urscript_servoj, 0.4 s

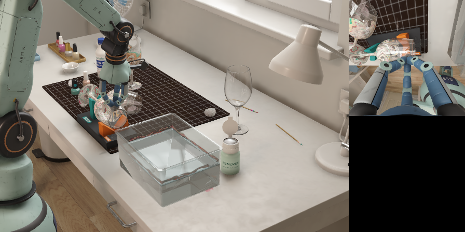R joints -20 2 122 12 43 140, 335 175 145, 0 21 -98, -63 -76 -17, 0, tips 0 -7 148, 5 3 148, -9 7 149. Torso joints 159. Base. Camera -274 -1229 878, 45 77 -46, 86 -52 -3
servoj([-0.3434, 0.0283, 2.1229, 0.2064, 0.7466, 2.4430])
rq_move(255)
set_thumb([0.000, -0.007, 0.148])
set_index([0.005, 0.003, 0.148])
set_middle([-0.009, 0.007, 0.149])
set_torso([0.159])
set_base([0.000, 0.000, 0.0000])

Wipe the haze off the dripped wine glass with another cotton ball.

servoj([-0.3480, 0.0193, 2.1411, 0.2069, 0.7364, 2.4458])
set_thumb([0.000, 0.002, 0.144])
set_index([-0.004, -0.002, 0.143])
set_middle([0.002, -0.001, 0.143])
